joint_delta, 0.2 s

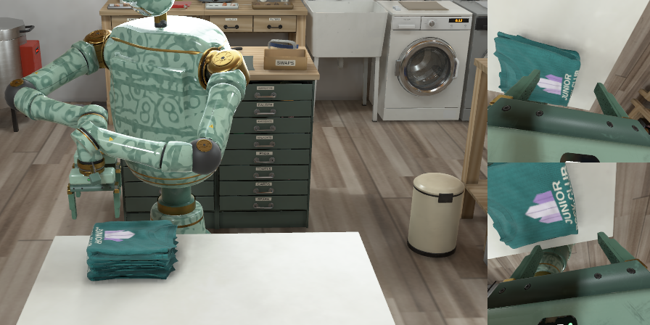R joints 79 12 -94 106 107 -106 91, 352 9 974, 0 0 -100, 60 -80 0, 100. L joints 63 24 -67 96 107 -126 -34, 453 98 974, 0 1 -100, 61 -79 -1, 100. Torso joints 405. Base. Camera 1612 1323 1803, -77 -51 -38, -55 83 1

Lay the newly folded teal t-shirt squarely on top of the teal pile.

R502528509513509504481500 L485555510563505511499500 B500500500
